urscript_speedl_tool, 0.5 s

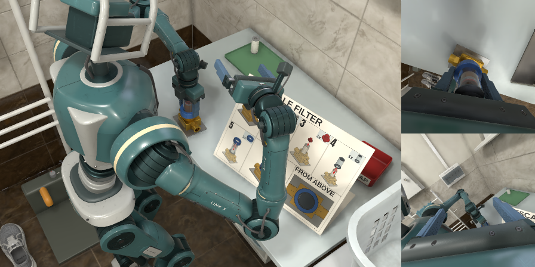R 100 686 794, -30 12 95, 91 33 25, 110. L -35 1057 1016, 1 100 1, 66 0 -75, 59. Base. Camera 1134, 0 76 65, 100 0 0

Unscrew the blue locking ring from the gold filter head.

speedl(in_tool([0.000, 0.000, 0.000, 0.00, 0.00, 0.00]), a=5) # right
rq_move(0) # right
speedl(in_tool([0.000, 0.000, 0.000, 0.00, 0.00, 0.00]), a=5) # left
rq_move(93) # left
set_base([0.000, 0.000, 0.000])
